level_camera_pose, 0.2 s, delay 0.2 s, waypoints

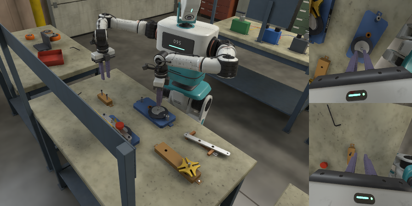R -270 734 1206, 0 100 0, 74 0 68, 27. L 51 755 994, 0 100 0, 21 0 98, 20. Base. Camera 862, 2 61 79, 100 -3 0
R432683551500600500574500568027 L513689498500600500521500598020 B500500500

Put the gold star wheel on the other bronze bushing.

R433683551 L519685480500600500492500600030
